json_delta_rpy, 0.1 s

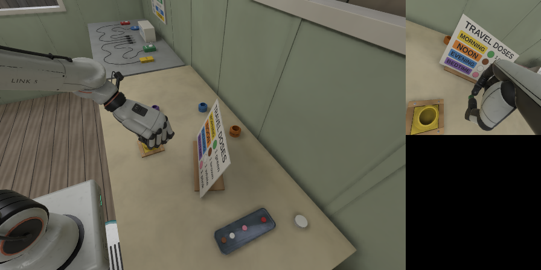R 424 168 116, 2 0 -100, 83 -56 2, 0, tips 25 51 155, 26 80 157, 9 64 89, -14 61 80, -31 60 73. Base. Camera 368 -295 625, 32 61 -72, 90 -44 4

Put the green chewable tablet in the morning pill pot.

{"arm": {"position": {"x": -6.0, "y": 19.5, "z": -10.9}, "rotation": {"roll": 0.1, "pitch": 0.0, "yaw": -3.3}}}
